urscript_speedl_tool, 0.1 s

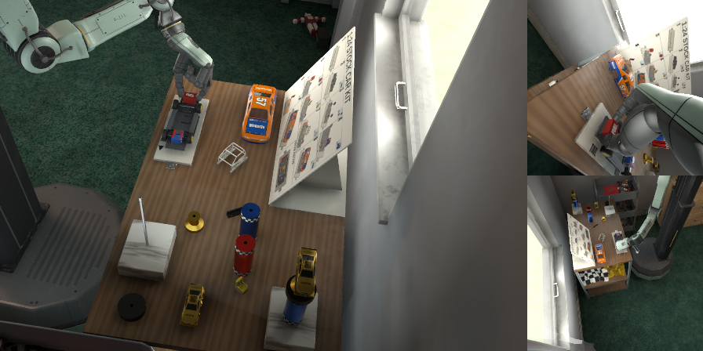R -113 1020 1116, -13 86 -50, 99 7 -14, 16, tips 20 32 149, 20 79 150, 8 54 76, -13 52 67. Camera 1850, 7 77 63, 100 -9 0

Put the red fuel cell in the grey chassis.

speedl(in_tool([-0.007, -0.006, 0.015, -0.18, 0.28, 0.04]), a=5)
rq_move(253)
set_thumb([0.000, 0.000, 0.000])
set_index([0.000, 0.000, 0.000])
set_middle([0.000, 0.000, 0.000])
set_ring([0.000, 0.000, 0.000])
